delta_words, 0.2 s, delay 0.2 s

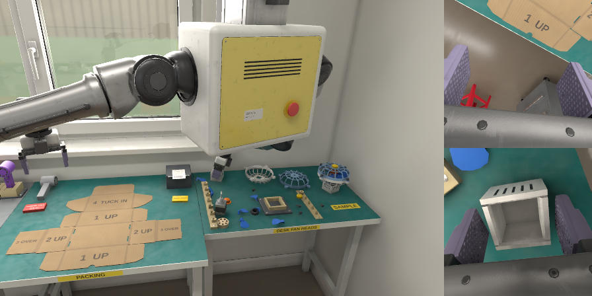R 0 739 1334, -25 97 6, 22 0 98, 72. L -524 440 813, 0 100 0, 87 0 49, 94. Base. Camera 1540, 1 41 91, 100 -3 0

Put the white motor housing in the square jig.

R right 1 tipaway 0 close 25 L right 1 B500500500
